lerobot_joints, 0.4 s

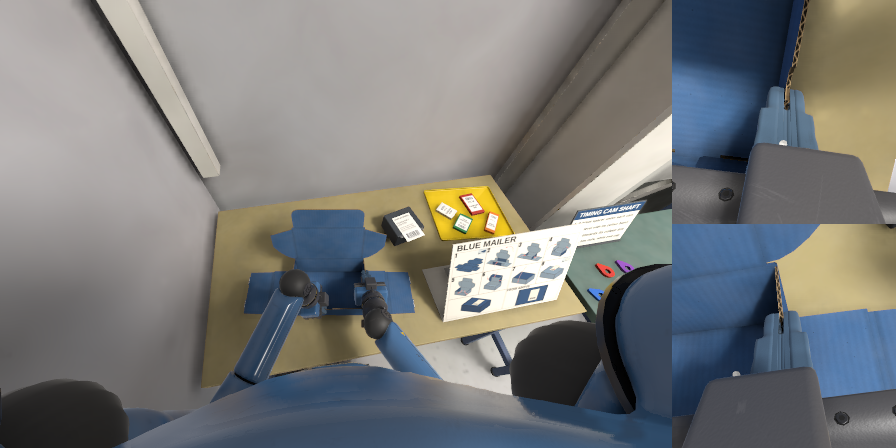R joints -26 -25 103 -45 -35 57, 431 -143 939, 83 -4 -56, -6 -100 -1, 2. L joints -29 -9 107 13 -92 -65, 335 14 934, -3 -24 -97, -99 10 0, 2. Torso joints 845. Base. Head -6 56. Camera 100 -8 1759, 56 -6 -83, -10 -99 0
{"right_j1.pos": -26.3, "right_j2.pos": -24.7, "right_j3.pos": 103.1, "right_j4.pos": -45.2, "right_j5.pos": -34.9, "right_j6.pos": 57.4, "right_grip.pos": 2, "left_j1.pos": -29.5, "left_j2.pos": -8.9, "left_j3.pos": 106.6, "left_j4.pos": 12.9, "left_j5.pos": -91.9, "left_j6.pos": -65.3, "left_grip.pos": 3, "t1.pos": 845.0, "forward.pos": 0.0, "left.pos": 0.0, "turn_left.pos": 0.0, "pan.pos": -6.0, "tilt.pos": 56.0}

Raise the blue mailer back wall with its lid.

{"right_j1.pos": -31.0, "right_j2.pos": -25.9, "right_j3.pos": 97.3, "right_j4.pos": -70.2, "right_j5.pos": -31.9, "right_j6.pos": 83.3, "right_grip.pos": 0, "left_j1.pos": -29.5, "left_j2.pos": -9.0, "left_j3.pos": 106.7, "left_j4.pos": 12.7, "left_j5.pos": -91.8, "left_j6.pos": -65.1, "left_grip.pos": 0, "t1.pos": 845.0, "forward.pos": 0.0, "left.pos": 0.0, "turn_left.pos": 0.0, "pan.pos": -5.9, "tilt.pos": 56.0}
